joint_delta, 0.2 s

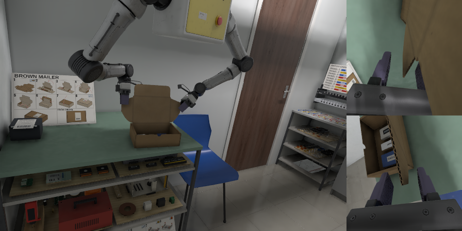R joints -15 55 -56 114 50 -16 -22, 151 -175 982, 18 70 -69, 85 -47 -26, 46. L joints 22 28 -65 104 41 -100 -51, 302 123 1008, -24 11 -97, -88 41 26, 47. Torso joints 668. Base. Camera -653 741 1332, 65 -70 -31, -70 -71 13

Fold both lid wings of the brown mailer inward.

R494496509502490490507460 L501499500499500499500460 B500500500
